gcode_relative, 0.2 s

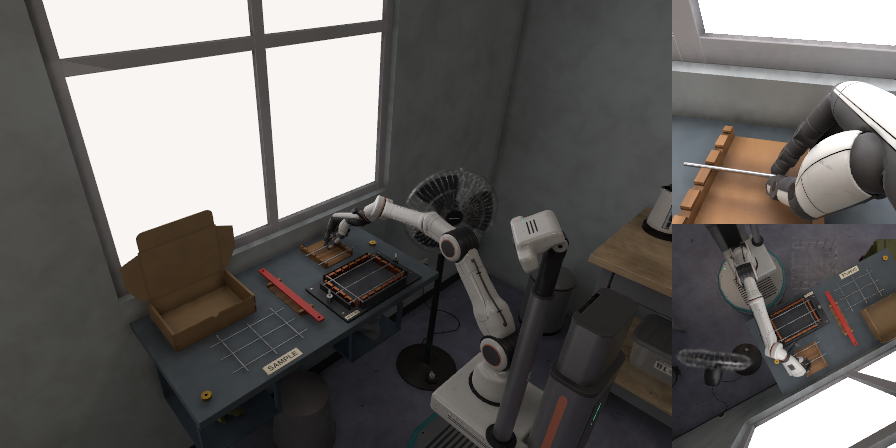R 873 44 31, 12 55 -83, 99 -13 6, 0, tips 22 56 176, 24 77 178, 9 62 99, -14 57 89, -30 57 80. Base. Camera -381 1093 1101, 65 -56 -51, -66 -75 0

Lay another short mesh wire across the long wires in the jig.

G91 G1 X-0.7 Y0.0 Z3.6 A0.0 B0.0 C-0.3 S0.0
M100 (thumb) 0.0 1.4 0.1
M100 (index) -0.7 -1.0 -0.3
M100 (middle) 0.0 0.0 -2.4
M100 (ring) 0.1 0.4 -2.4
M100 (little) -0.3 0.1 -1.8
